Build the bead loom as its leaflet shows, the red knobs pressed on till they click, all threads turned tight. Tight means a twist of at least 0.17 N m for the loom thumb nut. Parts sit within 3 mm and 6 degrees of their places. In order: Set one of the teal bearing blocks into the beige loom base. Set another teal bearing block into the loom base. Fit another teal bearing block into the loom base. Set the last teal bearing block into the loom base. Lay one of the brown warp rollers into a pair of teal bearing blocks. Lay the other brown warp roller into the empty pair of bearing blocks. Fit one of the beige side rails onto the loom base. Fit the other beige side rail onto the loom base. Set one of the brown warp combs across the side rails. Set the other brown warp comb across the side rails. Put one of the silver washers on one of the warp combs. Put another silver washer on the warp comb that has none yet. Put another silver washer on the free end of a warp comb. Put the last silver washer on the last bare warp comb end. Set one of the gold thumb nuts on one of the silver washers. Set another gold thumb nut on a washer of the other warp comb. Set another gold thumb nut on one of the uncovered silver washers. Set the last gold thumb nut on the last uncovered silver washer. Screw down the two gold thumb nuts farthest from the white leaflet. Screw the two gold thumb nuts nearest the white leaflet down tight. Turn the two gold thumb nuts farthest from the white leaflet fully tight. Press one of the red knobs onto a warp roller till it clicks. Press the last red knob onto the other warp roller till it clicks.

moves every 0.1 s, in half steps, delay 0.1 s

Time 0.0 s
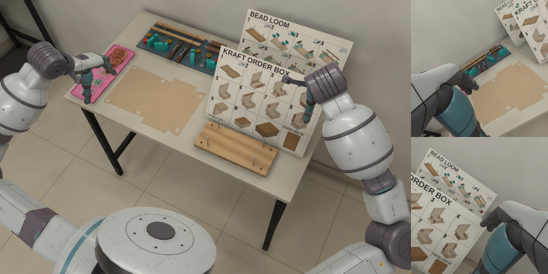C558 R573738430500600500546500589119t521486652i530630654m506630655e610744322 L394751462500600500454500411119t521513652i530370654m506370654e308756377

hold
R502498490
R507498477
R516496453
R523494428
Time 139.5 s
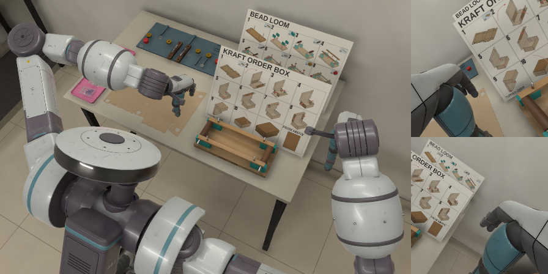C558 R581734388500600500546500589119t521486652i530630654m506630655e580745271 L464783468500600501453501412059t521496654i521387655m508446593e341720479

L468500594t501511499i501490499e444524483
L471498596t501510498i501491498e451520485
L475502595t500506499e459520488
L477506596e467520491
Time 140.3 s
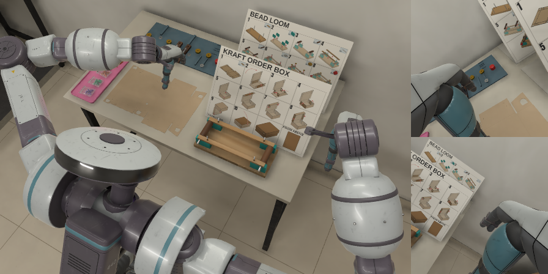C558 R582734388500600500546500589119t521486652i530630654m506630655e580745271 L453786507499600500453500412084t521513652i522371653m508446593e324729475

L487528593e502516504
L490528594504500498500e507514506
L493528595
L494526595
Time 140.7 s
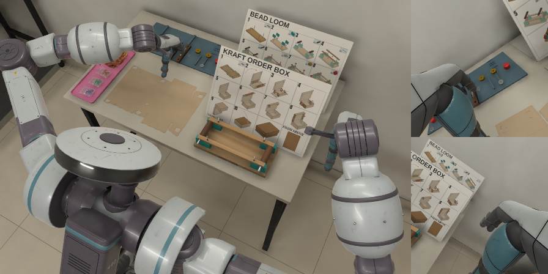C558 R582734388500600500546500589119t521486652i530630654m506630655e580745271 L450791524500600501453500412084t521513652i522371653m508446593e324732475

L494526595
L495526592e523510512
L496528589
L500522583504500498500
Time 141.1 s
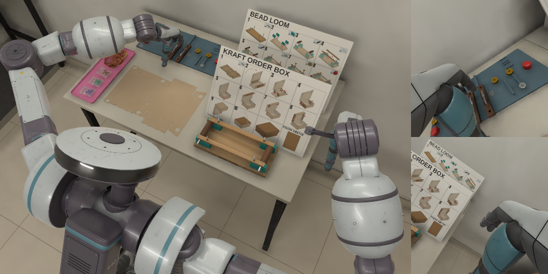C558 R582734388500600500546500589119t521486652i530630654m506630655e580745271 L448797546500600501453501412084t521513652i522371653m508446593e328735478

L498524573
L501514556
L500510535
L503504516
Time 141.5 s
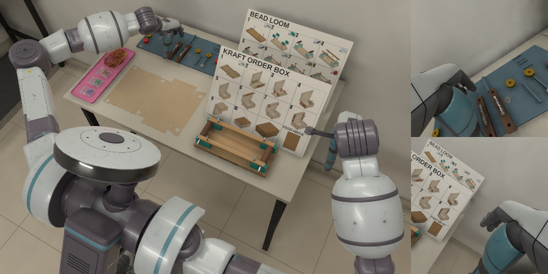C558 R582734388500600500546500589119t521486652i530630654m506630655e580744271 L448801560500600502452502412084t521513652i522371653m508446593e334738481

hold
hold
hold
hold
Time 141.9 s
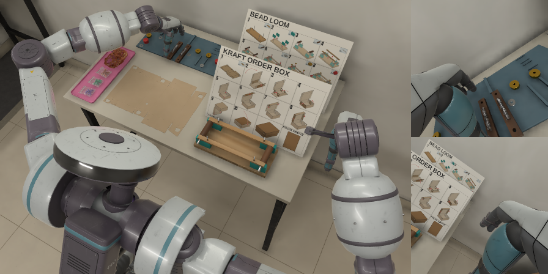C558 R582734388500600500546500589119t521486652i530630654m506630655e580744271 L448802563500600503453503412084t521513652i522371653m508446593e335739481

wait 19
L498510501e500496500
L497522499
L497534499
L498536501t500495501i499508502
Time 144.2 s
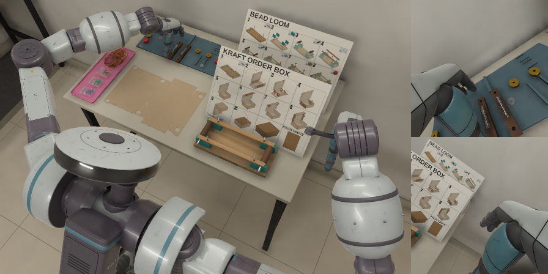C558 R582734387500600500546500589119t521486652i530630654m506630655e580745271 L448804563500600503453502412084t521513652i522371653m508446593e335739481

L498532501t500492501i499512502
L498520501t500493501
L500506500500502500500t500498500i500501500
L500504500t500493502i501506502m500500498
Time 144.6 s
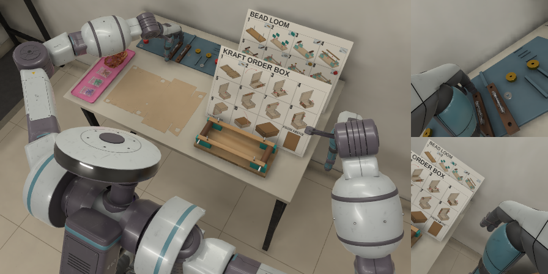C558 R582734388500600500546500589119t521486652i530630654m506630655e580745271 L447810563500600503452503412075t521508653i521379654m508446593e335741481

Lt500488503i501512503m500501496
Lt500484503i501516503
Lm500500496
Lm500500496
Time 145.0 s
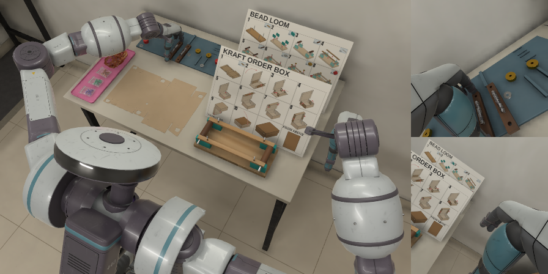C558 R582734387500600500546500589119t521486652i530630654m506630655e580745271 L447810563500600503452503412074t522507653i521380655m508446590e335741481

L500500500m500500496
L501490497m500500496
L501474493
L501444482m500500496e490470493
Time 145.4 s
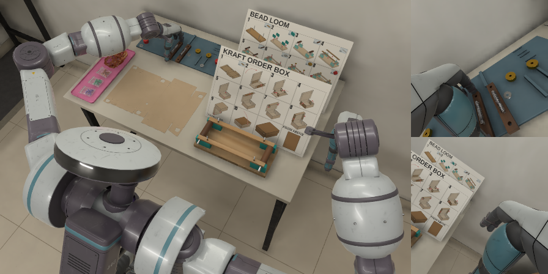C558 R582734388500600500546500589119t521486652i530630654m506630655e580745271 L447810563500600503452502412074t521507654i521380655m508446585e334741481

L502418471
L504398456m500499497
L502400442
L505418423e477462484
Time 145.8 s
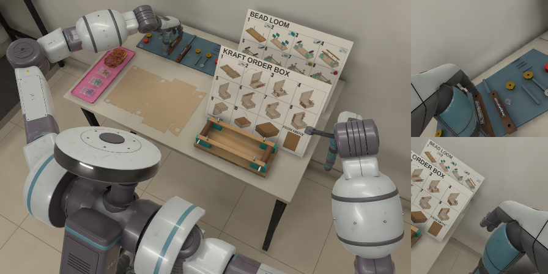C558 R582734388500600500546500589119t521486652i530630654m506630655e580745271 L448798559500600503452503412074t521507654i521380655m508446581e332735479

L508446406498500501500m500499499e475468483
L511472388e476480485
L510492377e476490487
L514500371e482494490
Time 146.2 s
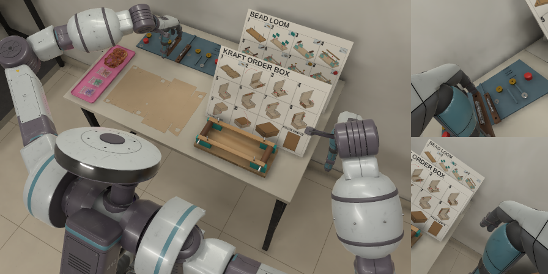C558 R582734387500600500546500589119t521486652i530630654m506630655e580746271 L449782539501600503452503412074t521507654i521380655m508444579e326729476

L515502368e490492493
L520502368496498502500e499488498
L522502369e510484502
L527502370e520480506
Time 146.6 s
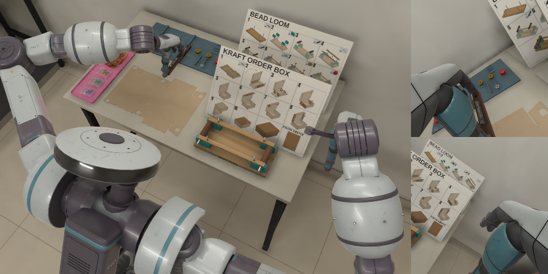C558 R581734388500600500546500589119t521486652i530630654m506630655e580745271 L452782513501600503453503412074t521507654i521380655m508444579e324728474

L527502370e531480510
L532502372e542480516
L537502372e561472519
L545504375e578466522
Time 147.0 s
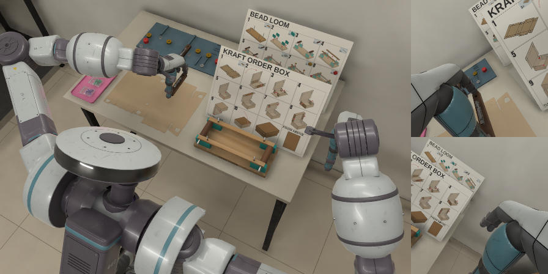C558 R582734388500600500546500589119t521486652i530630654m506630655e580745271 L458782487501600503453503412074t521507654i521380655m508444579e329724476

L552502378e594462524
L562502384e615462523
L572500391500500500500e634460519
L582502408e640464514
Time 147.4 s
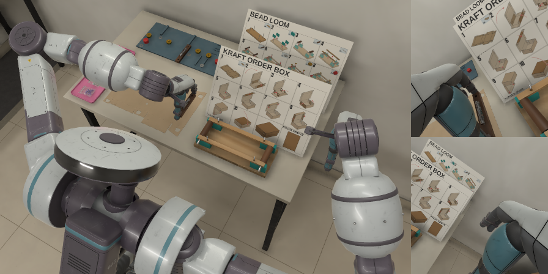C558 R582734388500600500546500589119t521486652i530630654m506630655e580745271 L467782465501600503453503412074t521507654i521380655m508444579e348717481

L586508424e639474507
L580518449
L567524468
L542526486
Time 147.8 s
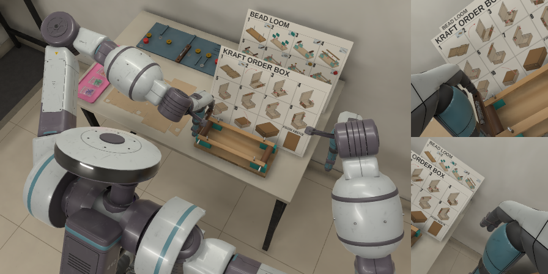C558 R582734387500600500546500589119t521486652i530630654m506630655e580745271 L485784446501600503453503412074t521507654i521380655m508444579e376711483

L520520495
L507510501
hold
L500500500
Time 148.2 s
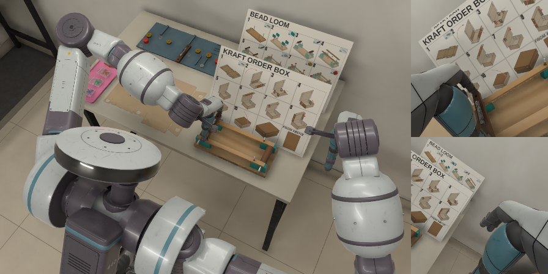C558 R582734388500600500546500589119t521486652i530630654m506630655e580745271 L491788444501600503453503412074t521507654i521380655m508444579e384713483

hold
hold
L500502500501502497500
hold
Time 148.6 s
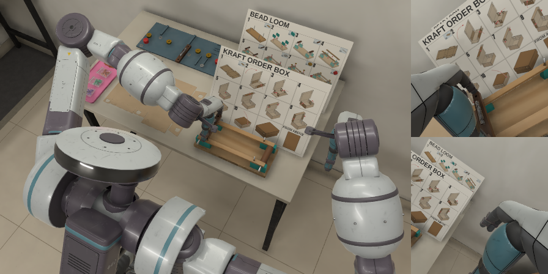C558 R582734388500600500546500589119t521486652i530630654m506630655e580745271 L491788444501600503453503412074t521507654i521380655m508444579e384714483

L499504498501500497500
L500504500501500497500
L500508500
L500512500
